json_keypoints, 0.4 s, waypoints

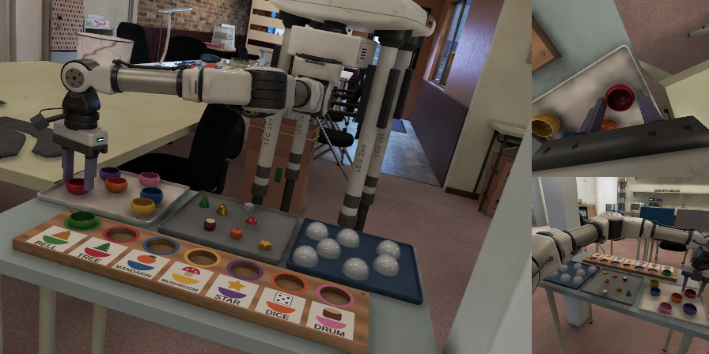R 768 -294 34, 0 0 -100, -1 -100 0, 52. Base. Camera 1405 417 411, -87 -38 -32, -45 88 17
{"arm": {"points": [768.0, -293.6, 153.7, 768.7, -257.7, 33.6, 768.2, -330.1, 33.8]}, "base": [0.0, 0.0, 0.000]}

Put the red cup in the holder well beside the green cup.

{"arm": {"points": [768.0, -293.5, 150.4, 768.7, -257.6, 30.3, 768.3, -330.1, 30.5]}, "base": [-0.2, 0.1, 0.000]}
